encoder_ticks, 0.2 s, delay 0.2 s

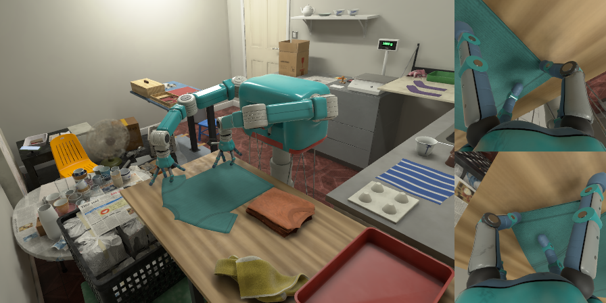R joints 80 31 -81 53 91 -79 -53, 592 -195 15, -1 -1 -100, 1 100 -1, 39, tips 0 -27 123, 90 0 114, 0 26 123, -90 0 114. L joints 101 2 -95 90 -86 67 17, 290 -107 17, 1 0 -100, 1 -100 0, 40, tips 0 27 124, 90 0 114, 0 -26 123, -90 0 114. Torso joints 471. Base. Camera 1068 944 760, -53 -71 -46, -78 62 -7
2958,2404,1131,2650,3084,1150,1447,39,0,-27,123,90,0,114,0,26,123,-90,0,114,3195,2069,972,3074,1074,2805,2239,40,0,27,124,90,0,114,0,-26,123,-90,0,114,471,0,0,2048

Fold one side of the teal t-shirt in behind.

2953,2405,1133,2649,3085,1156,1438,41,0,-26,123,94,0,110,0,26,123,-94,0,110,3190,2070,971,3068,1078,2807,2224,40,0,27,124,94,0,110,0,-27,123,-94,0,110,471,0,0,2048
